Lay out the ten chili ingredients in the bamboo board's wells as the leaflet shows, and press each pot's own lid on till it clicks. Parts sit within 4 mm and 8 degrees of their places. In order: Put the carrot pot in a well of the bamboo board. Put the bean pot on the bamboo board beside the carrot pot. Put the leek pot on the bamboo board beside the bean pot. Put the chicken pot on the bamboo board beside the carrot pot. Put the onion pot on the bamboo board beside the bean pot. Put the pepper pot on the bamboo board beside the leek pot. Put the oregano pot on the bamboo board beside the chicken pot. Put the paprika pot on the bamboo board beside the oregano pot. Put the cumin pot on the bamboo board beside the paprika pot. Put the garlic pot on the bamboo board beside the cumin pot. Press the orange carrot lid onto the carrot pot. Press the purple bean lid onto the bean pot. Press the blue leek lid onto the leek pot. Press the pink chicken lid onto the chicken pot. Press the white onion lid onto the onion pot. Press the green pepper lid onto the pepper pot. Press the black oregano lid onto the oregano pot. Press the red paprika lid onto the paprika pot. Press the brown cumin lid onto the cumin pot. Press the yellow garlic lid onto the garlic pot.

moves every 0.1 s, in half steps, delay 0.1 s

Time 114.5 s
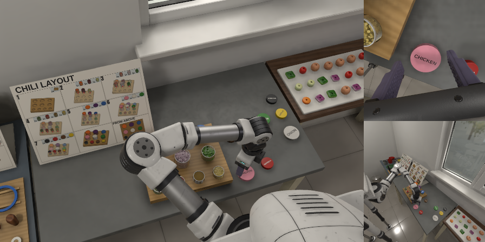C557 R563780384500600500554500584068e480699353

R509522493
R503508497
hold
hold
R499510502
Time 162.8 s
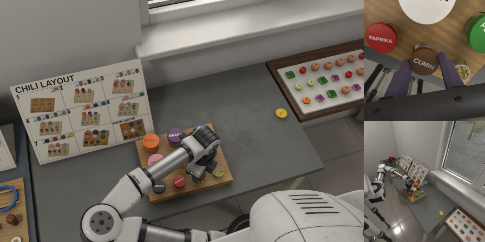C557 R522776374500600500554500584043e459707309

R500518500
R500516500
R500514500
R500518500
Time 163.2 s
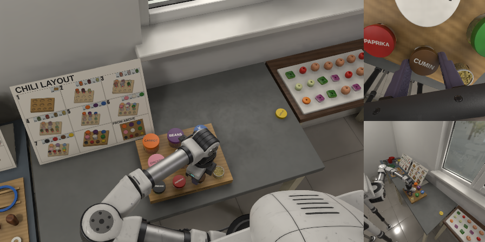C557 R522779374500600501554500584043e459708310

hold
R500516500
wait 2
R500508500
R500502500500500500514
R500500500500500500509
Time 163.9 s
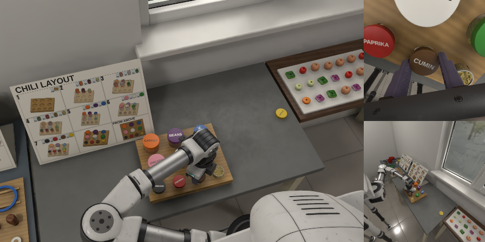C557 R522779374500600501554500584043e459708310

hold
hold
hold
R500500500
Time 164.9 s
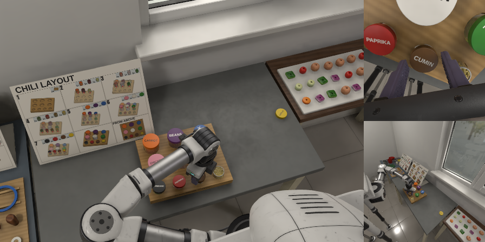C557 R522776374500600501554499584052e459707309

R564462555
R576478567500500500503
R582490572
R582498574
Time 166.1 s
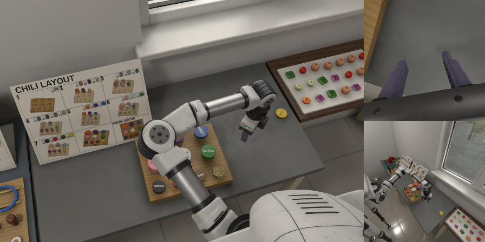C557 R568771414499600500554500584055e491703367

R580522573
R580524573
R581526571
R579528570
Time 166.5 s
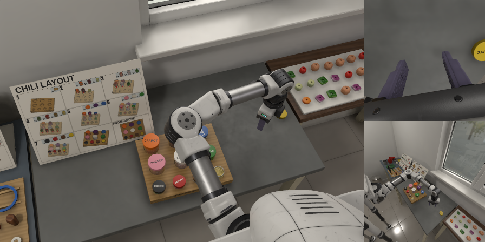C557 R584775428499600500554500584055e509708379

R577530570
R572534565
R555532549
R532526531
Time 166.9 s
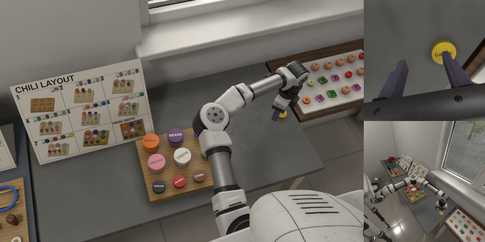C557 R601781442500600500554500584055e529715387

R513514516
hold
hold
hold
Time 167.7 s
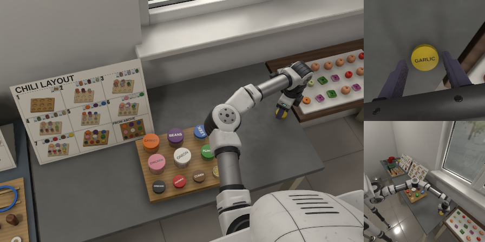C557 R605787446500600501554500584055e536719389

R498512499
hold
R500502500
R500500500500500500478
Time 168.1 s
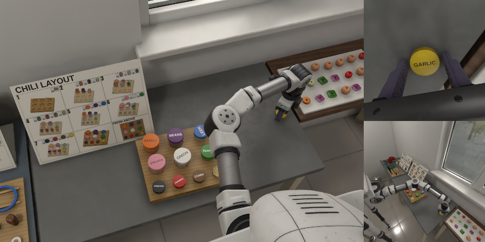C557 R605789446500600501554500584055e535720389

hold
R500500500
hold
hold
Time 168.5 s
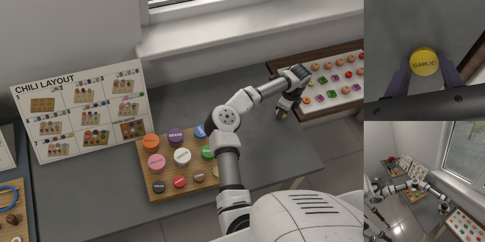C557 R605789446500600501554500584043e536720389

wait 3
R491490490
R479480478
R456470460
R438468441
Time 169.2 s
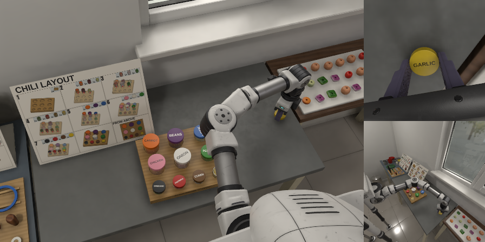C557 R602787443500600501554499584042e532718389

R426468429
R424470424
R422472423
R422474423e412464447
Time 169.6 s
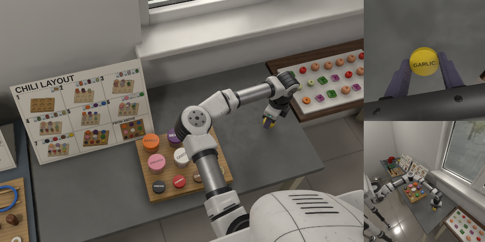C557 R588780429500600501554499584042e514712382

R422474423
R422476423
R420478423
R419478424
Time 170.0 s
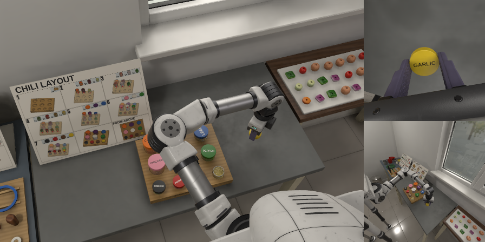C557 R572775414500600502554499584042e496705371

R422480423
R422482423
R422484423
R420484423
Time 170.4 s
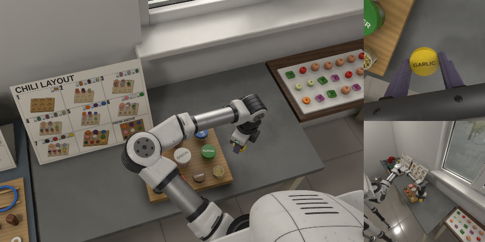C557 R556771398500600501554499584042e480701354

R422488423
R426492428
R443500445
R461508464
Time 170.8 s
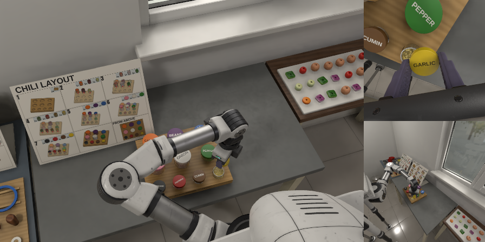C557 R540769383500600501554499584042e468700333

R481508483
hold
hold
hold
R509510495
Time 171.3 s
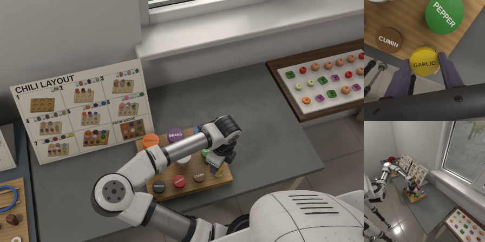C557 R537770380500600501554500584042e465701326

R517520492
R514528493
R506528496
R501526498
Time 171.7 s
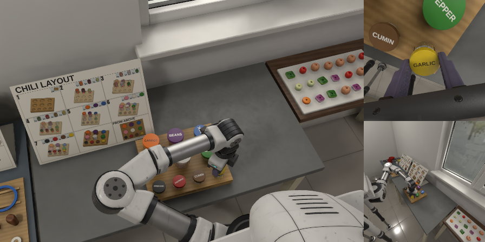C557 R539774379499600501554500584042e465701328

R500522500
R499518502
R500516500
R500514500
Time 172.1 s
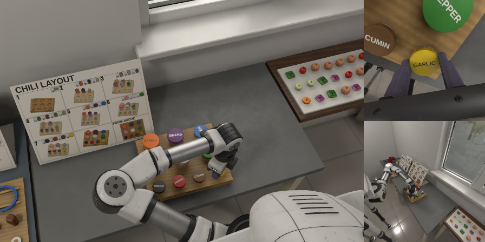C557 R539778379500600501554500584042e465704329

R500518500
R500518500
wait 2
R500510500
R500504500498500499514
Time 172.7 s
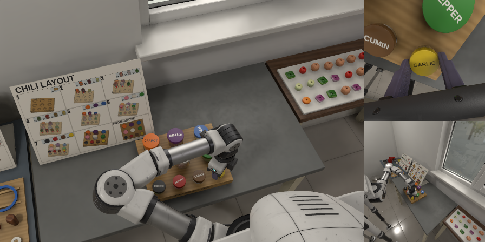C557 R539779379499600501554499584042e465704329

R500502500498500499509
hold
hold
hold
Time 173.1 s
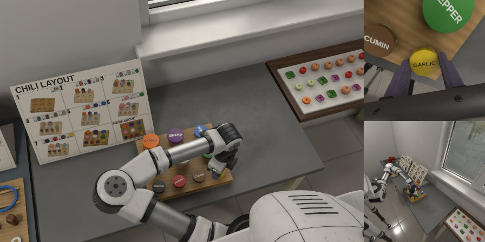C557 R539779379500600500554500584043e465704329

hold
hold
hold
R500484500
R500466500
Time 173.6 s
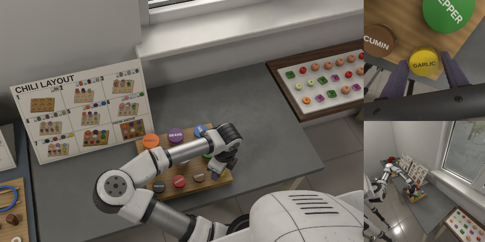C557 R539779379500600500554500584051e465704329

R500440500
R500420500
R500404500e500482485
R499400502500500500540e497496492
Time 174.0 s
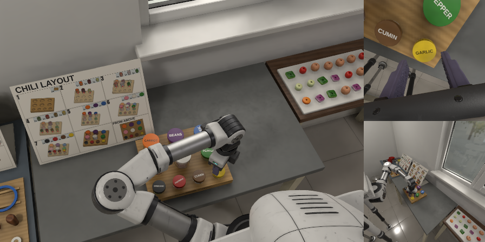C557 R539765379500600501554500584051e466699327

R499402502500500500540e502490496
R500408500500500500540
R500432500500500500540
R500460500500500500536
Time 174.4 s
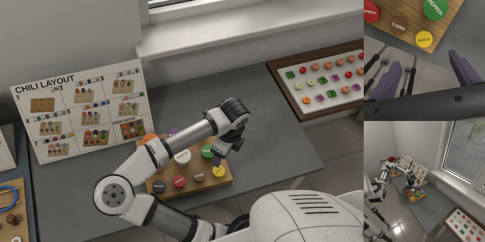C557 R539746379500600501554499584082e466696325

R500484500
hold
hold
hold
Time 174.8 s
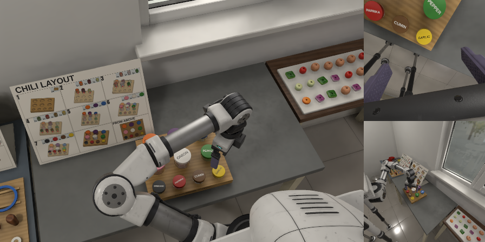C557 R539742378500600501554499584110e467694324

hold
hold
hold
hold
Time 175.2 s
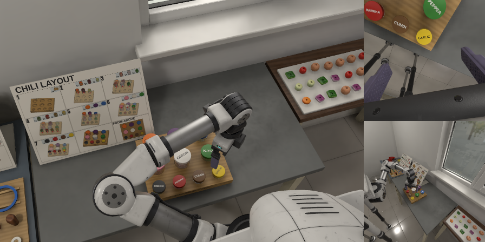C557 R539742379500600501554499584110e467694324

hold
hold
hold
hold
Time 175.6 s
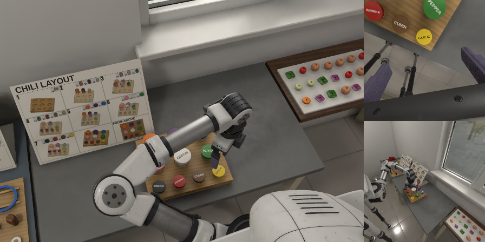C557 R539742379500600501554499584110e467694325

done
